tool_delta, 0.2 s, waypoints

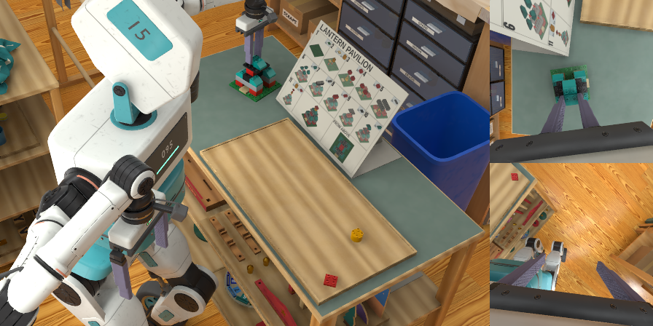R -170 1083 793, 0 100 0, -42 0 -91, 128. L 65 1291 1799, 0 100 0, -69 0 -72, 30. Base. Camera 2146, 2 70 71, 100 -3 0

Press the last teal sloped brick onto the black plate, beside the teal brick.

R500499500 L500500510500500500470 B500500500
